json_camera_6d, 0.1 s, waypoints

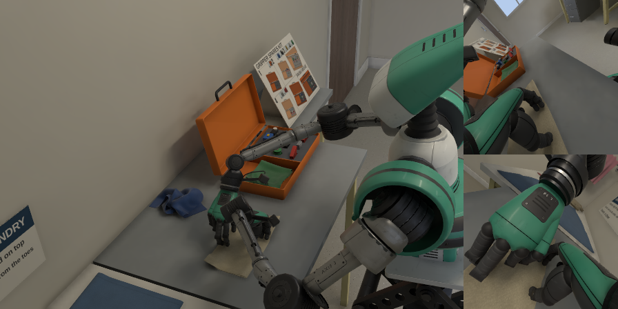R -8 244 1586, 7 86 51, -41 49 -77, 51, tips 14 14 124, 24 80 125, 6 80 125, -10 40 66, -21 39 59. L 83 259 1549, 7 85 52, -43 50 -75, 52, tips 15 -14 124, 24 -80 125, 6 -80 125, -10 -41 66, -22 -39 59. Base. Camera 1838, -6 -86 -51
{"right": {"position": [-0.008, 0.244, 1.586], "rotation": [0.908, 0.159, -0.388, -0.414, 0.487, -0.769], "gripper": 0.051, "thumb": [0.014, 0.014, 0.124], "index": [0.024, 0.080, 0.125], "middle": [0.006, 0.080, 0.125], "ring": [-0.010, 0.040, 0.066], "little": [-0.021, 0.039, 0.059]}, "left": {"position": [0.083, 0.259, 1.549], "rotation": [0.898, 0.170, -0.406, -0.434, 0.496, -0.752], "gripper": 0.052, "thumb": [0.015, -0.014, 0.124], "index": [0.024, -0.080, 0.125], "middle": [0.006, -0.080, 0.125], "ring": [-0.010, -0.041, 0.066], "little": [-0.022, -0.039, 0.059]}, "base": [0.000, 0.000, 0.000]}

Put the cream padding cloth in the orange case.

{"right": {"position": [-0.008, 0.247, 1.588], "rotation": [0.906, 0.160, -0.393, -0.418, 0.494, -0.762], "gripper": 0.051, "thumb": [0.015, 0.013, 0.124], "index": [0.024, 0.080, 0.125], "middle": [0.006, 0.080, 0.125], "ring": [-0.010, 0.040, 0.065], "little": [-0.021, 0.039, 0.059]}, "left": {"position": [0.083, 0.262, 1.550], "rotation": [0.902, 0.171, -0.397, -0.427, 0.488, -0.761], "gripper": 0.052, "thumb": [0.015, -0.013, 0.124], "index": [0.024, -0.080, 0.125], "middle": [0.006, -0.080, 0.125], "ring": [-0.010, -0.040, 0.065], "little": [-0.021, -0.039, 0.059]}, "base": [-0.001, 0.000, 0.001]}
